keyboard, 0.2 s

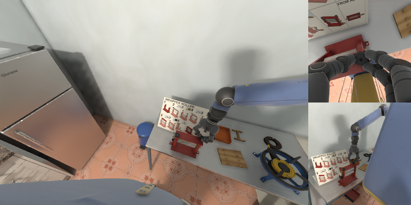R 325 665 343, 0 100 -1, 74 -1 -67, 17, tips 0 -20 176, 15 20 177, -15 18 177. Camera 877, 0 70 72, 100 0 0

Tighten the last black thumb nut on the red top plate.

> d1 f1 e21 x15
